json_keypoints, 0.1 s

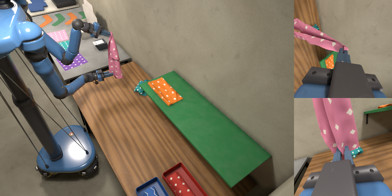R 562 -16 221, 98 -17 -5, -17 -98 -3, 13. L 571 -34 596, 87 -7 -49, 48 -13 87, 2. Base. Camera 82 -1344 1348, 38 59 -72, 85 -52 2
{"right": {"points": [443.9, 4.7, 226.6, 564.8, 0.8, 221.4, 559.1, -32.1, 220.4]}, "left": {"points": [466.5, -25.0, 654.2, 576.1, -35.0, 605.1, 565.6, -32.1, 586.1]}, "base": [0.0, 0.0, 0.000]}

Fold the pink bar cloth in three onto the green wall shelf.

{"right": {"points": [444.0, 4.6, 227.2, 563.9, -5.7, 221.9, 560.4, -25.8, 221.3]}, "left": {"points": [466.2, -24.9, 654.2, 575.5, -34.8, 604.6, 565.9, -32.2, 586.9]}}
